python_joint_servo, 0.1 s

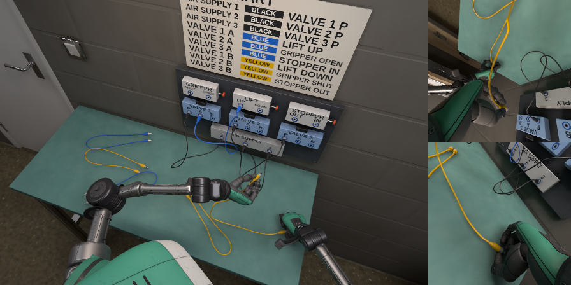R joints 108 75 -110 114 80 -40 10, 515 -248 -5, -1 0 -100, 84 54 -1, 12, tips 17 28 106, 18 66 107, 6 43 74, -10 41 66, -21 39 59. L joints 91 28 -66 113 59 -62 -102, 551 -92 242, 90 -44 -8, 31 50 81, 3, tips 15 -39 124, 24 -57 125, 6 -57 125, -10 -43 56, -22 -42 51. Torso joints 180. Base. Camera 50 -138 1104, 56 20 -80, 34 -94 -1
right.servo_j([1.882, 1.308, -1.924, 1.988, 1.394, -0.696, 0.177])
right.gripper.move(0.012)
right.move_thumb(0.017, 0.028, 0.106)
right.move_index(0.018, 0.066, 0.107)
right.move_middle(0.006, 0.043, 0.074)
right.move_ring(-0.010, 0.041, 0.066)
right.move_little(-0.021, 0.039, 0.059)
left.servo_j([1.594, 0.489, -1.152, 1.973, 1.023, -1.085, -1.774])
left.gripper.move(0.003)
left.move_thumb(0.015, -0.039, 0.124)
left.move_index(0.024, -0.057, 0.125)
left.move_middle(0.006, -0.057, 0.125)
left.move_ring(-0.010, -0.043, 0.056)
left.move_little(-0.022, -0.042, 0.051)
torso.move(0.180)
base.move(0.000, 0.000, 0.000)

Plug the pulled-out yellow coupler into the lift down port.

right.servo_j([1.877, 1.306, -1.926, 1.985, 1.391, -0.691, 0.178])
left.servo_j([1.593, 0.488, -1.152, 1.971, 1.023, -1.084, -1.775])
left.gripper.move(0.000)
left.move_thumb(0.016, -0.055, 0.118)
left.move_index(0.022, -0.048, 0.122)
left.move_middle(0.006, -0.049, 0.122)
left.move_little(-0.022, -0.042, 0.050)
